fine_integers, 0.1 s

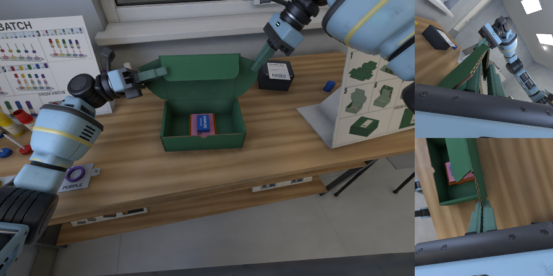R 673 -171 945, 0 49 -87, 100 0 -1, 2. L 649 87 950, 13 -98 17, -80 0 61, 14. Base. Camera 217 -5 1205, 62 -4 -79, -6 -100 0
67324,-17050,94514,-19373,-19284,-5004,171,64862,8686,95046,13499,-5559,8552,1375,0,0,0

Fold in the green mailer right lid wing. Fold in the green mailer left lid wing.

67288,-16534,93601,-19250,-19271,-4891,0,64516,9272,94916,13918,-4672,7767,2667,-7,16,2
